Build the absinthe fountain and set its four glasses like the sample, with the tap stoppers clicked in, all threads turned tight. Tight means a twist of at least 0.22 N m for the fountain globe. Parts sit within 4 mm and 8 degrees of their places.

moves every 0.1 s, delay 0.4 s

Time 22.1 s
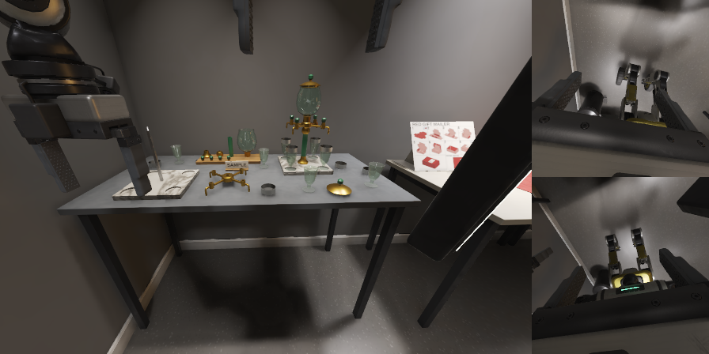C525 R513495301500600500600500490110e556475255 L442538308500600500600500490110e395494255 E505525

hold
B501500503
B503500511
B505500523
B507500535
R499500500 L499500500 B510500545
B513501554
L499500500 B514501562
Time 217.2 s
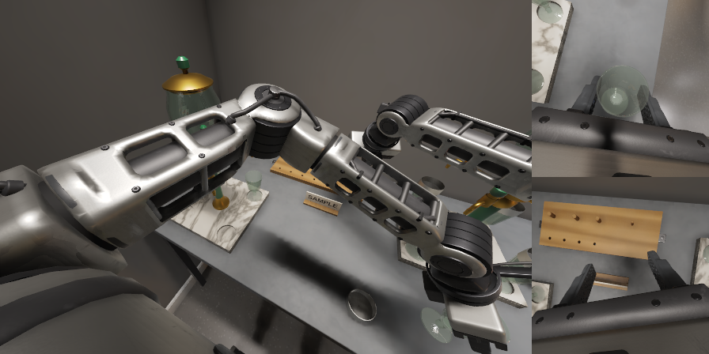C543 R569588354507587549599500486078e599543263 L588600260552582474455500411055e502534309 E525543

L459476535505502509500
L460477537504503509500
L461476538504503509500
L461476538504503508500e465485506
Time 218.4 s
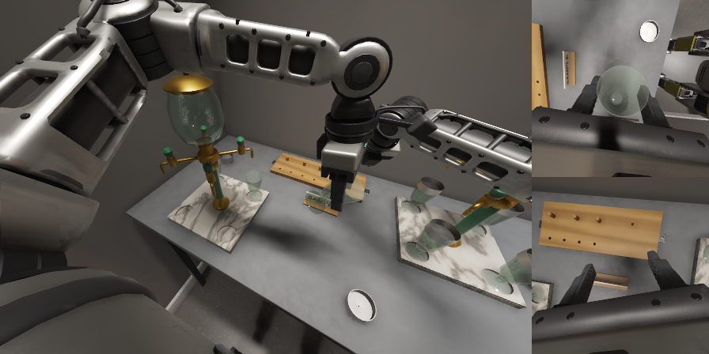C543 R569588354507587549599500486078e599543263 L538570306516598490444500417055e460510323 E525543

L465480543504506505500e481494496
L465481543503506505500e483491494
L465482543503507504500e485494495
L465483543504508503500e487499497
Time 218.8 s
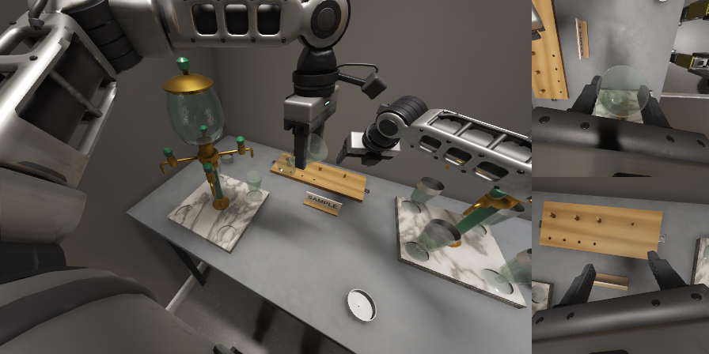C543 R569588354507587549599500486078e599543263 L523560324507600495438500422055e448508323 E525543

L463485543504508503500e487500497
L462487542503508503500e489501498
L462489540502509502500e489503498
L460493539501510501500e489504499
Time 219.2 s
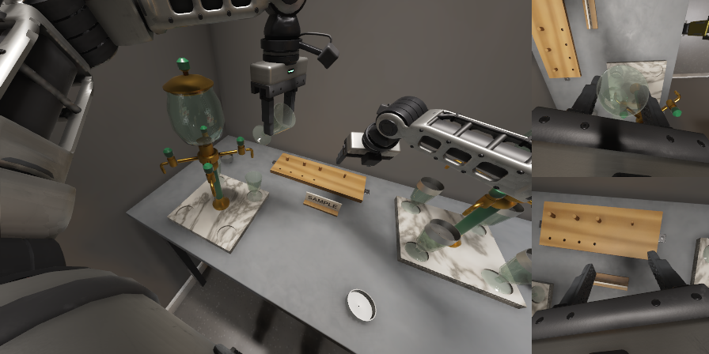C543 R569588354507587549599500486078e599543263 L508552343501600499430500428055e440506321 E525543

L458497538501510500500e488506499
L456502535500510500500e488507499
L454508529499511499500
L453514524497512498500
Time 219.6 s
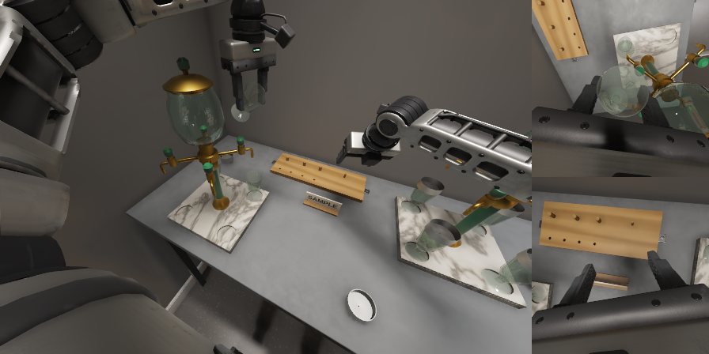C543 R569588354507587549599500486078e599543263 L492547361498600502422500438055e435507320 E525543

L452520517495511498500
L453526509494511497500
L456532500493511497500
L458535493491510497500e479516493
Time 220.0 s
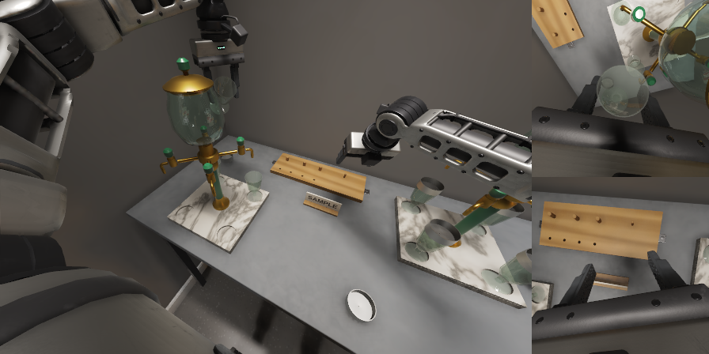C543 R569588354507587549599500486078e599543263 L473549375500600501413501451055e430510320 E525543

L462538486489509496500e481515494
L466539480488508496500
L470540474488508497500
L474540470487507497500
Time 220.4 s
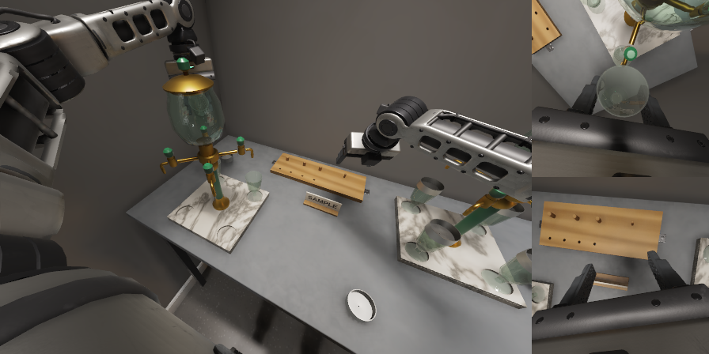C543 R569588354507587549599500486078e600543263 L453561378504600491406500465055e422518319 E525543

L478539466485507497500
L483539462484507497500
L489537458484507497500
L494535455483506497500
